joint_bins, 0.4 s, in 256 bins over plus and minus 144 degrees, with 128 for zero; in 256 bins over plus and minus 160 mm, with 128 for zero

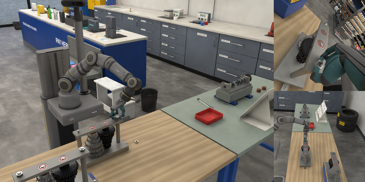R joints -44 43 -32 73 -10 89 122, 495 95 1003, 0 0 -100, -25 -97 0, 7, tips 15 25 90, 15 52 92, 6 38 52. Torso joints 573. Base. Camera 1565 -546 1733, -74 53 -41, 59 81 0

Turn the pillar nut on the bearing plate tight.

130 130 128 124 131 132 131 30 128 123 130 127 134 130 128 128 128 128 128 128 128
